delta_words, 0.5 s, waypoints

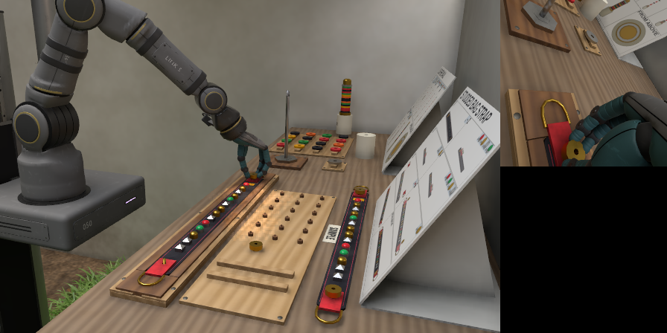R 9 324 1039, -1 100 1, 95 0 32, 15, tips 12 27 104, 20 54 105, 5 54 105. Base. Camera 1140, 0 28 96, 100 -1 0

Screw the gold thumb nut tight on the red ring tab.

R up 1 away 1 tipnear 1 cw 30 close 15t503518494i499492498m500492497 B500500500
